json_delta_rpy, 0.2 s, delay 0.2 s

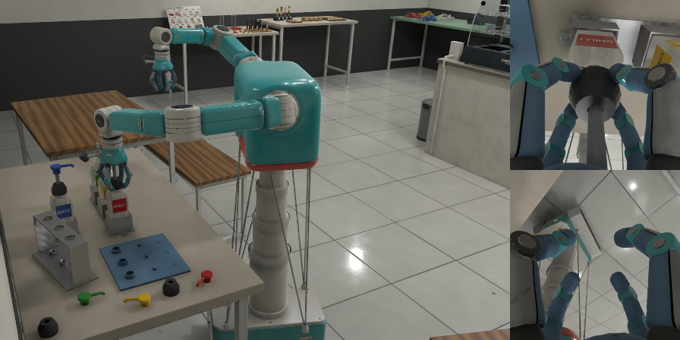R 399 -423 297, -1 0 -100, -93 -36 1, 49, tips 0 -31 123, 31 0 123, 0 31 123, -31 0 123. L 541 228 155, 0 1 -100, 94 -34 0, 38, tips 0 26 123, 26 0 122, 0 -25 123, -25 0 123. Base. Camera 331 1715 825, -14 -91 -39, -99 14 2

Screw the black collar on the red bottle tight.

{"left": {"position": {"x": -0.3, "y": 0.5, "z": -0.3}, "rotation": {"roll": 0.0, "pitch": 0.6, "yaw": -22.1}, "grip": 0.18}}
